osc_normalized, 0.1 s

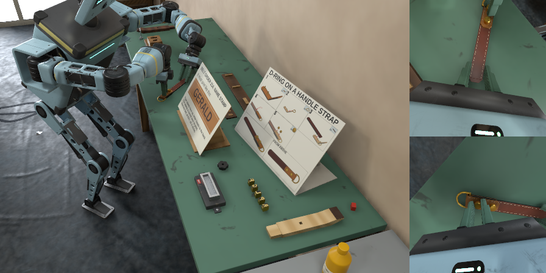R 416 110 27, 0 -1 -100, -32 95 -1, 15. L 431 268 17, -5 -64 -77, -100 8 0, 29. Base. Camera 1265 -1156 967, -35 70 -63, 89 45 0

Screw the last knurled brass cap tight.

[0.000, 0.000, 0.000, 0.010, 0.006, -0.026, 1.00, 0.000, 0.000, 0.000, 0.000, 0.000, 0.000, 1.00, 0.000, 0.000, 0.000]
